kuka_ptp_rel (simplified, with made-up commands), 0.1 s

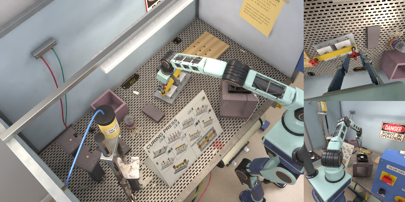R joints -35 57 -27 65 26 51 -4, 681 236 154, 21 4 -98, -18 98 0, 37. Torso joints 375. Base. Camera -115 907 1746, 42 -30 -86, -70 -71 -9

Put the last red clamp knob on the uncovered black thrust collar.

PTP_REL {A1 0.08, A2 0.21, A3 0.11, A4 0.10, A5 0.06, A6 -0.32, A7 -0.09}
GRIP(0.0)
